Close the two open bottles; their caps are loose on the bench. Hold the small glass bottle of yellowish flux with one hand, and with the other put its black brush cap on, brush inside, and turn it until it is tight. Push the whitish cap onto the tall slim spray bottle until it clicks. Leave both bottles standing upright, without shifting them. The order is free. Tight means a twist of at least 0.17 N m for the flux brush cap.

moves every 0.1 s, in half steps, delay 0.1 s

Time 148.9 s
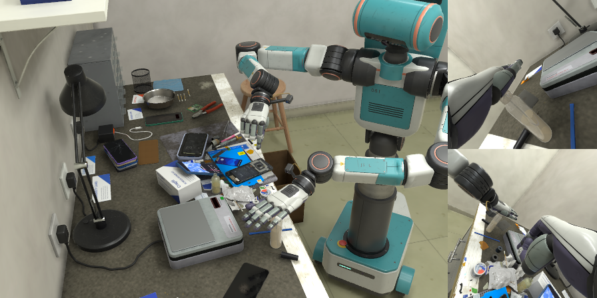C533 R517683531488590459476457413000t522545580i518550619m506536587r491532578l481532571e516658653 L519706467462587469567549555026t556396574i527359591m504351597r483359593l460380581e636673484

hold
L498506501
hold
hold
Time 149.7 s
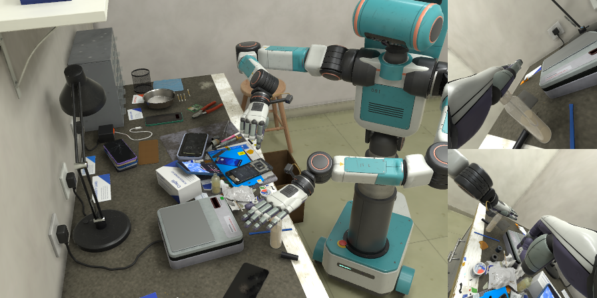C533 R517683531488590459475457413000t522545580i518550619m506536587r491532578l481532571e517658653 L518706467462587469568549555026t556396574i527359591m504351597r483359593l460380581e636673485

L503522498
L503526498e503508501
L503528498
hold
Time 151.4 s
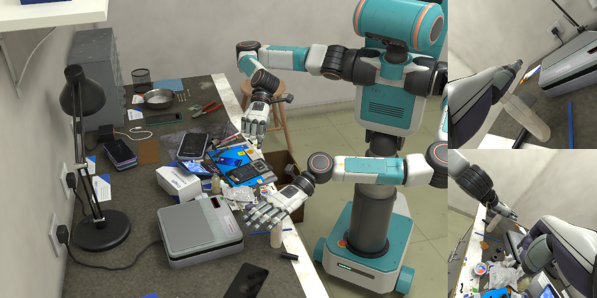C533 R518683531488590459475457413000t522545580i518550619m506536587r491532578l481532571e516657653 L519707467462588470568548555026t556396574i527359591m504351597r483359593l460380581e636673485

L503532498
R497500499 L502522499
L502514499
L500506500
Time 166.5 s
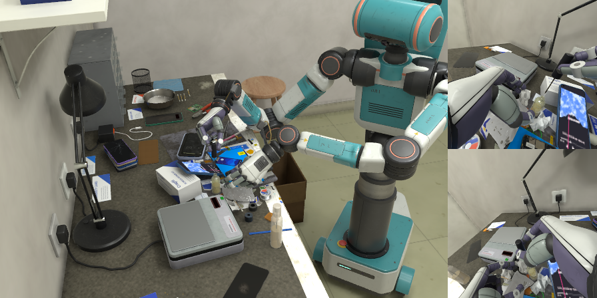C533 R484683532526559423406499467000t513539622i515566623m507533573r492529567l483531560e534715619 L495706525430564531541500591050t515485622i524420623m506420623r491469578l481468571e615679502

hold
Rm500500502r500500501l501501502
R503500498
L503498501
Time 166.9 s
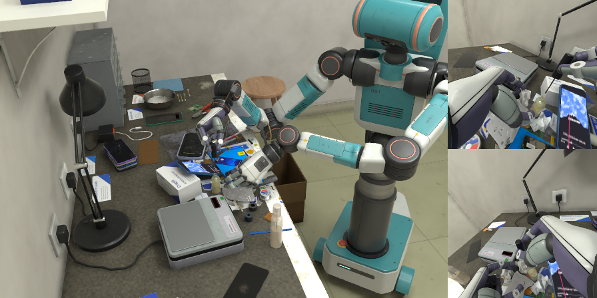C533 R484683532526559423405500467000t513539622i515566623m507533574r492529569l483531561e534715619 L495706525430564531541500591050t515485622i524420623m506420623r491469578l481468571e615679502

R502498499
hold
hold
L488514507t500499500i500498500m500501500
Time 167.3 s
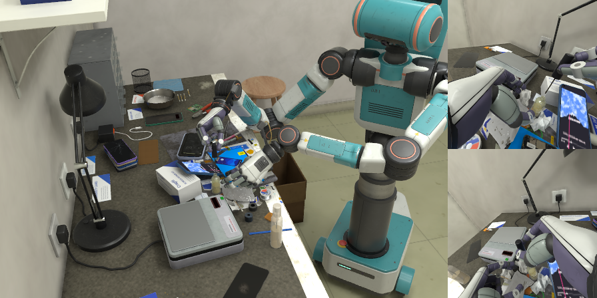C533 R485683532526559423405499467000t513539622i515566623m507533575r492530569l483531561e534715619 L495706525430564531541500591050t515485622i524420623m506420623r491469578l481468571e615679502

L475530512t500496500i500502500m500504500
R500500500 L464536518i500502500
L460532518
R501498502 L464522518e468498541
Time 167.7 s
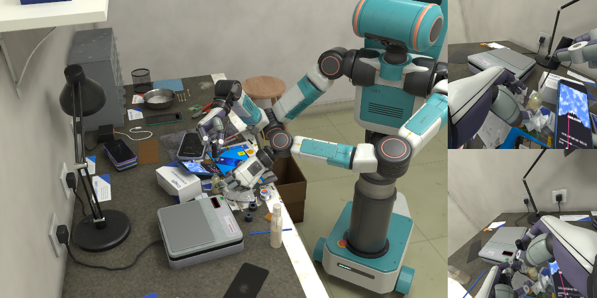C533 R485683532526559423406499467000t513539622i515566623m507533575r492530569l483531561e534715619 L489713527430564531541500591045t515482622i524421623m506423623r491469578l481468571e611681507

L474512515i500502500
L486502508t500504500
hold
Lt500501500i500503500
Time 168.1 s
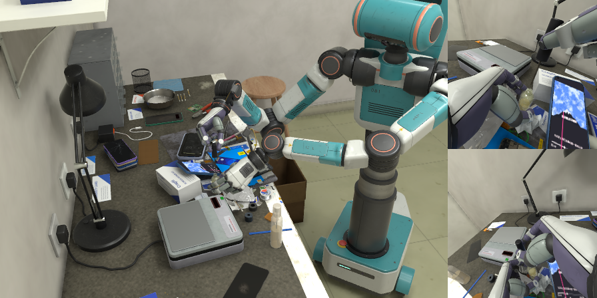C533 R485683532526559423405499467000t513539622i515566623m507533575r492530569l483531561e534715619 L484715529430564531541500591045t515483622i524423623m506424623r491469578l481468571e606681514

Lt500494499i500505499m500503499r500501497l501500498
Lt500498500i500505500m500503500r500500499l501500500
Lt500497500i500506500m500504500
Lt500497501m500503501r500500501
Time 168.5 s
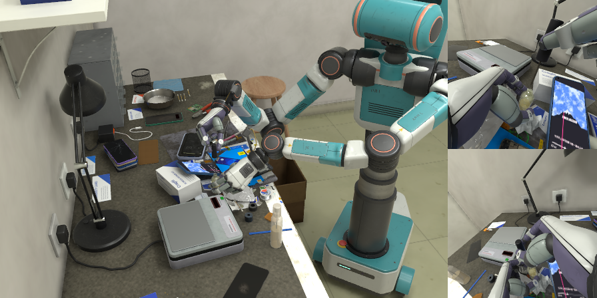C533 R485683532526559423406500467000t513539622i515566623m507533575r492530569l483531561e534715619 L484715529430564531541500591039t515481622i524428623m506426622r491469577l482468570e606681514

Li500506500m500504501
Lt500496500i500506500m500504500
Lt500495500i500506500m500506500
Lt500495500i500506499m500506500
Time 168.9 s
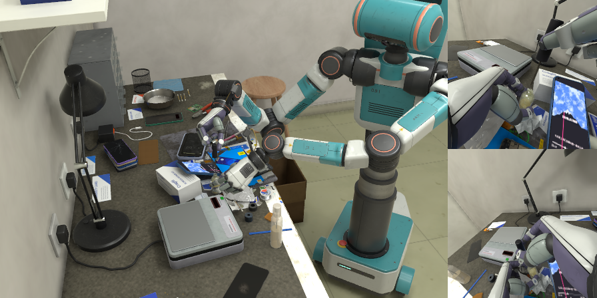C533 R485683532526559423406499467000t513539622i515566623m507533575r492530569l483531561e534715619 L484715529430564531541500591029t515477622i524435623m506431623r491469579l482468570e607681514

Lt499500500i500502500m500505500
Li500501500m500506500
Lm500506500
R500500500 Lt500493499i500502500m500501499r500500499
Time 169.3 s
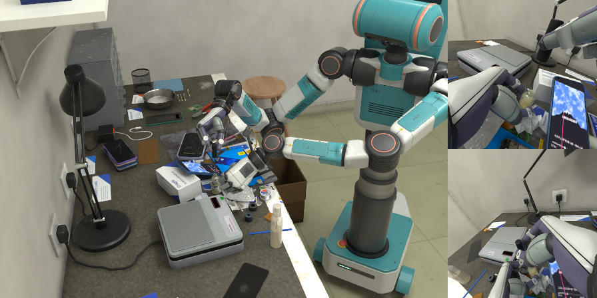C533 R485683532526559423406499467000t513539622i515566623m507533575r492530569l483531561e534715619 L484715529430564531541500591026t515478622i524436623m506437624r491469579l482468570e607681514

Lt501487497i499504499m500502498r500501496l501500498
Lt501488497l502501496
Lt501490498i499506499m500505498r500501496
Lr500501496l502501496
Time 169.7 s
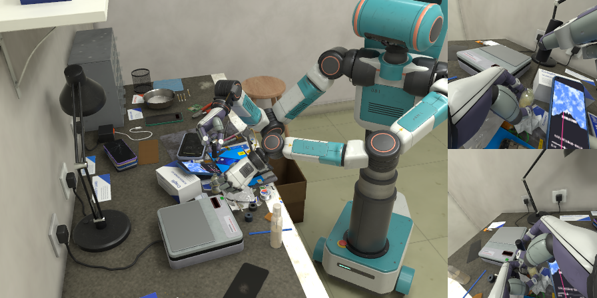C533 R484683532526559423405499467000t513539622i515566623m507533575r492530569l483531561e534715619 L484715529430564531541500591024t515475622i524436623m507436623r491470576l483469567e606681514

Lr500501496l501501496
hold
Lr500501496l501500497
hold
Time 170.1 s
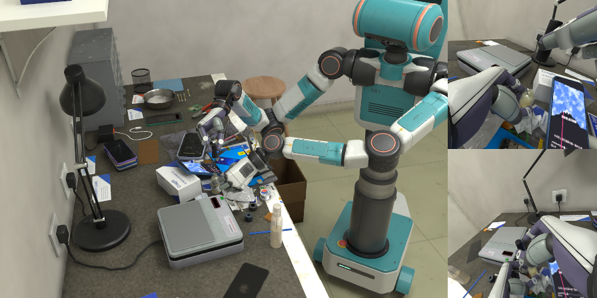C533 R484683532526559423405499467000t513539622i515566623m507533575r492530569l483531561e534715619 L484715529430564531541500591023t515476622i524437623m507437623r492471572l483470563e606681514

R501502502501500502500 Lr500501496
R500508504504500503500 Lr500500496l500499499
R500512504 L501498502
R498514501 L500500500
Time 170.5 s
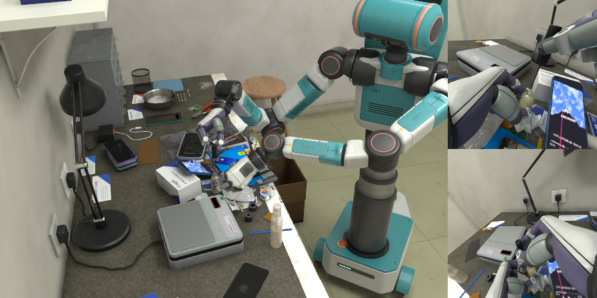C533 R484684533525560424405499467000t513539622i515566623m507533575r492530569l483531561e535715620 L484715530430564531541500591023t515476622i524437623m507437623r492471568l483469560e606681514

R501516497 L501500497r500500497l501500500
R502518499
R502526499 L501500497
R500530500
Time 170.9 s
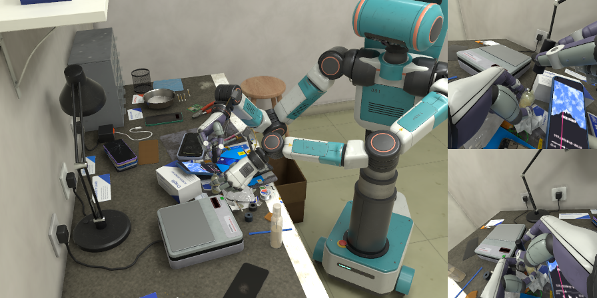C533 R484689532526560424406499467000t513539622i515566623m507533575r492530569l483531561e537717621 L484715529430564531541500591023t515476622i524437623m507437623r492471567l483469559e606681514

R500532500
R500532500
R501532502
R501528502
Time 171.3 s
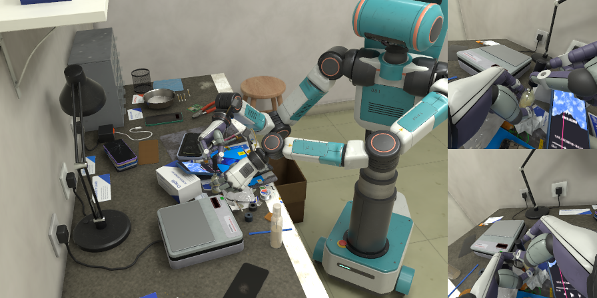C533 R484696532526560424406499467000t513539622i515566623m507533575r492530569l483531561e541720622 L484715529430564531541500591023t515476622i524437623m507437623r492471567l484469559e606681514

R499516503
hold
hold
R500502500
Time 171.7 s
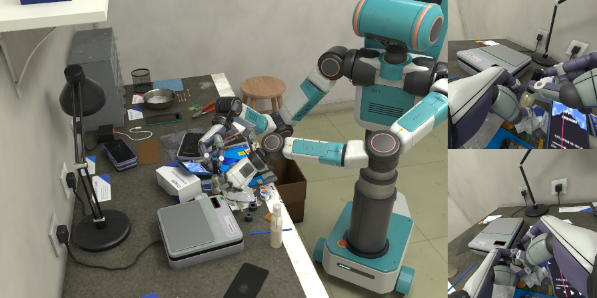C533 R484699533526560424406499467000t513539622i515566623m507533575r492530569l483531561e543721622 L484715529430564531541500591023t515476622i524437623m507437623r492471567l484469559e606681514

R500506500
R500508500
R501508502 L501498502
R501508502
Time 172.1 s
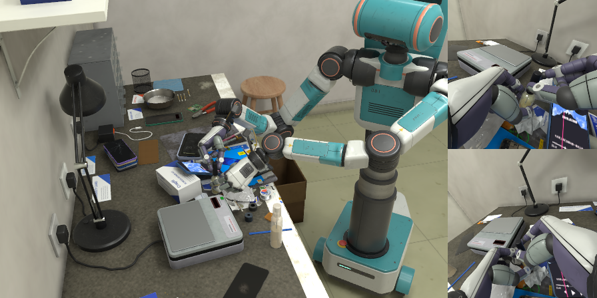C533 R484701532526560424406499467000t513539622i515566623m507533575r492530569l483531561e544721622 L484715529430564531541500591023t515476622i524437623m507437623r492471567l484469559e607681514

R500510500 L500500500
R498506501 L501498502
R498506501t501506498i501495499r500500499l501500501
R500506500t500507498i501494499m500500501r500500498l501500500 L498500501
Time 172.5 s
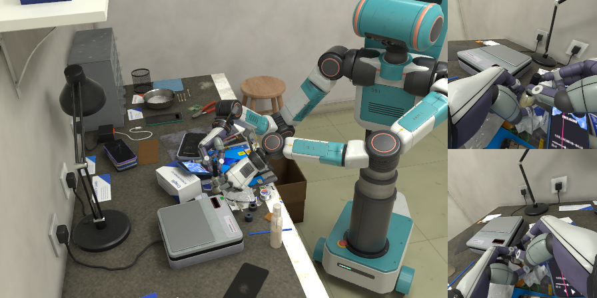C533 R484702532525560424406499467000t514539622i515566623m507533575r492530569l483531561e545722623 L484715529430564531541500591023t515476622i524437623m507437623r492471567l484469559e607681514

Rt500508497i501493499m500500499r500500496l501500499
Rt500509497i501491499m500500497l501500498
Rt499510496i501490498m500500497r500500496l501500497
Rt500508497i501492498l500500499
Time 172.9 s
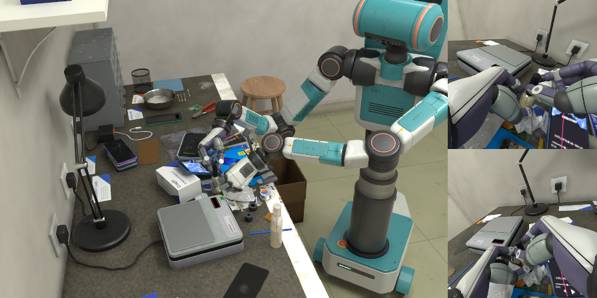C533 R484702533525560424405499467000t514539622i516565623m507533573r492529567l483531559e545722623 L484715529430564531541500591023t515476622i524437623m507437623r492471567l484469559e606681515

Rt500503499i500498500m500500501r500500501l500500501
Rt500499500i500501500m500500502l500500502
hold
Rt500499500i500501500
Rt500499500
